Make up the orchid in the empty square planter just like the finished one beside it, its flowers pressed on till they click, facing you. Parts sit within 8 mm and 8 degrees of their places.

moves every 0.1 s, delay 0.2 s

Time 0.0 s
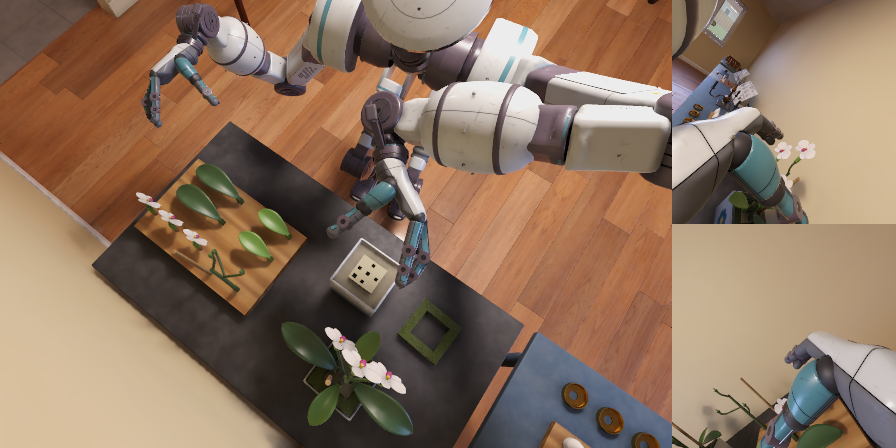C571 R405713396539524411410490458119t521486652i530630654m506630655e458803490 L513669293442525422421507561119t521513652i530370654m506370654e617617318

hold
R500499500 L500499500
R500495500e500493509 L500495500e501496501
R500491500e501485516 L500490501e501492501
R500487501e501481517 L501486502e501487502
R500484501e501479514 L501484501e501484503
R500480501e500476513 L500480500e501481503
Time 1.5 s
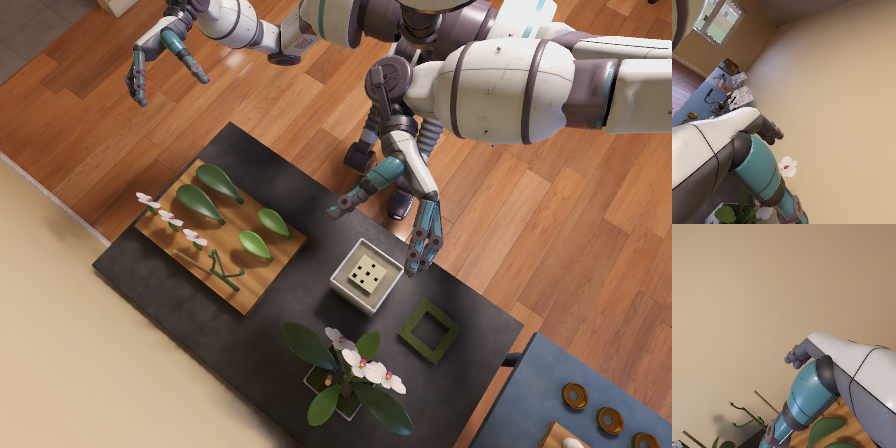C571 R406690396539523411410489458119t521486652i530630654m506630655e455776504 L513645294442524422421508561119t521513652i530370654m506370654e620595322

R500479500e498478503 L501478500e502480503
R500479500e499478503 L500479500499500500500e501480502
R500478500e498478503 L500478501e501480503
R500478500e498479503 L500478501e502480503
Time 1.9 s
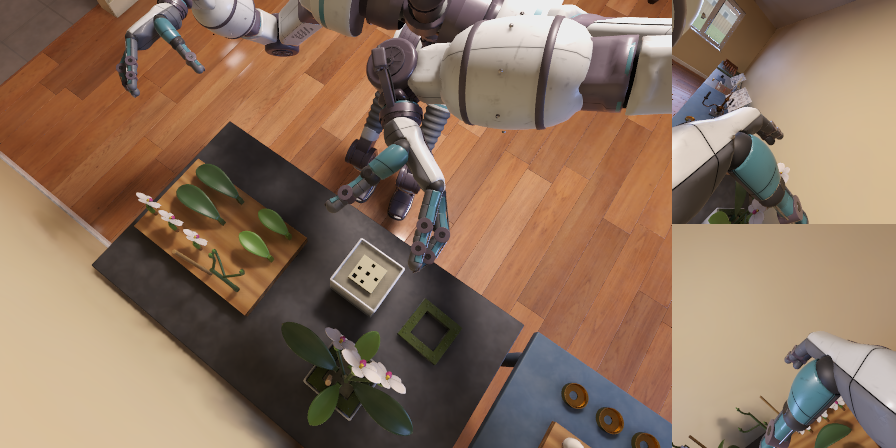C571 R405681396539523411410489458119t521486652i530630654m506630655e454766505 L513636294442524422421508561119t521513652i530370654m506370654e621587323

R500479500e499479502 L500479500e502480503
R500480501e501480502 L500480500e501480502
R500479500e501479502 L500478500e502480502
R501477500e500477502 L501477501e502479503
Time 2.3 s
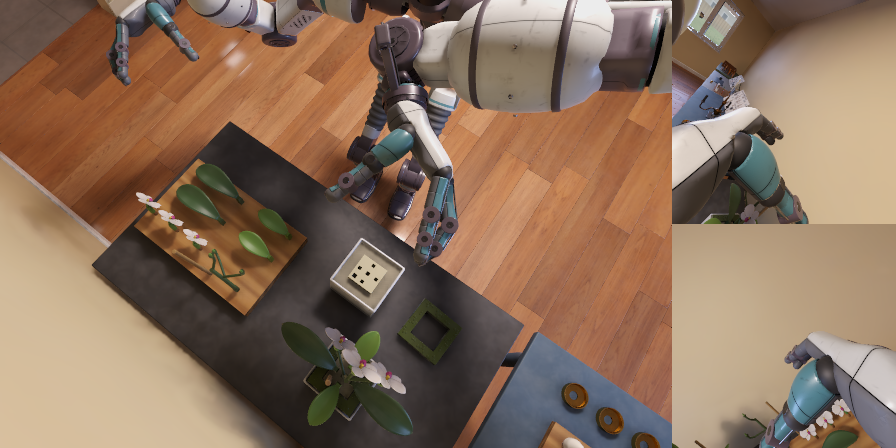C571 R405672396539523411410489458119t521486652i530630654m506630655e453757506 L513626294442524422421508561119t521513652i530370654m506370654e621578325

R501476500500500501500e500477502 L501476501500500501500e502478504
R500477501e501477502 L501477501e502479503
R500478501e502478502 L500478501e501479503
R500479500e503478501 L500478500e501479503
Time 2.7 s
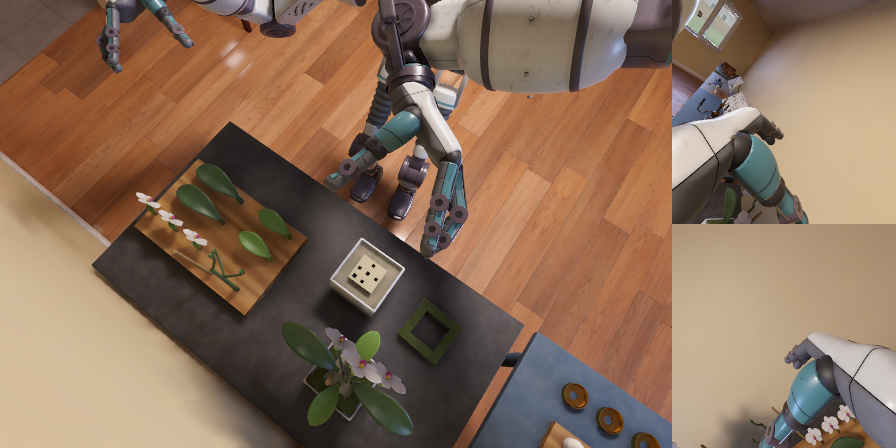C571 R406661396539523411410488458119t521486652i530630654m506630655e453747507 L513616294442523422421507561119t521513652i530370654m506370654e622569326

R500477500e501477501 L500476500e502479504
R500476501e501477502 L501476501499500500500e503479505
R500479501500500500500e502478502 L501479501e502481504
R500480500e503479501 L500480501e503482505
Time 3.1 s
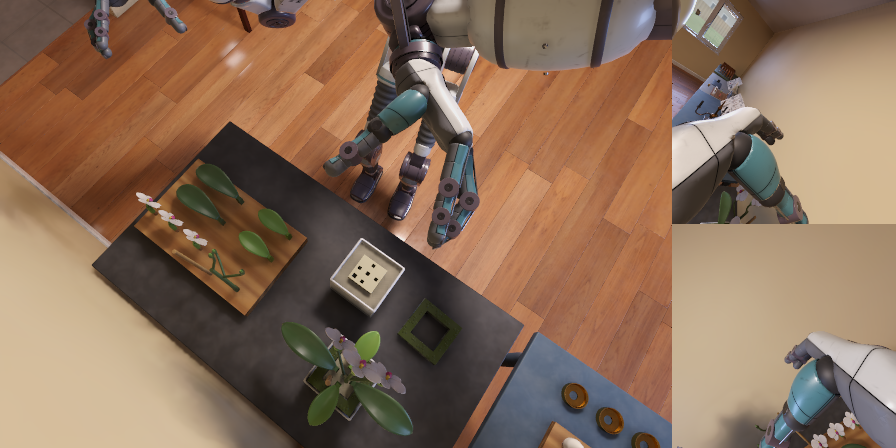C571 R406651397539523411410488458119t521486652i530630654m506630655e453736507 L513606295442523422421508561119t521513652i530370654m506370654e623559328

R500479500e502478502 L500480500e504483506
R500480500e502478502 L500481499e504484507
R500485500e504481502 L500486499501500499500e503487507
R500490499e504485502 L499491498e502491506
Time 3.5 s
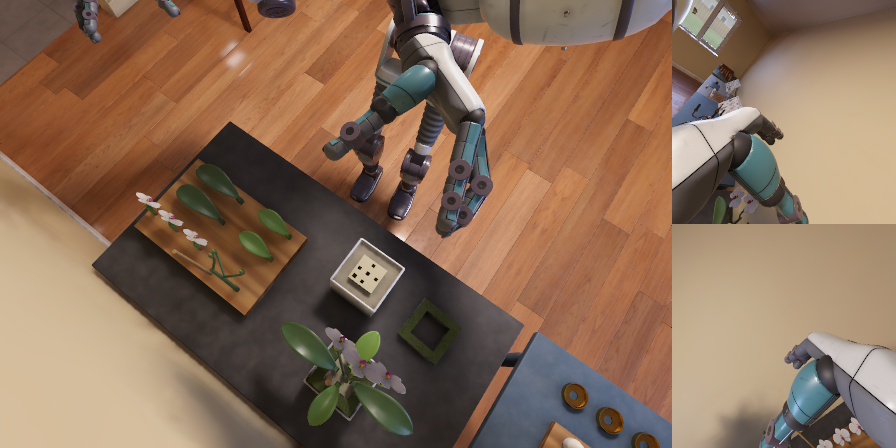C571 R406641397539522411410488457119t521486652i530630654m506630655e454727508 L513596295442522422421508561119t521513652i530370654m506370654e624552330

R499494499501500499500e501489504 L499496498501500500500e501496504
R498500499e499492506 L498502497501500500500
R499501498501501500500 L498503497
R500500499 L499500499501501500500
